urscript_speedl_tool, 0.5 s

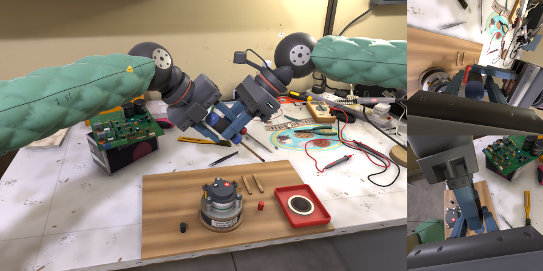R 51 326 512, -65 75 -13, -17 2 98, 32. L 47 323 511, 69 71 12, 70 -71 13, 50. Camera 1261, 0 56 83, 100 -1 0

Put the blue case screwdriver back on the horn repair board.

speedl(in_tool([-0.018, 0.008, 0.013, 0.00, -0.14, 0.00]), a=5) # right
rq_move(202) # right
speedl(in_tool([-0.006, -0.009, -0.180, 0.00, 0.00, 0.00]), a=5) # left
rq_move(139) # left
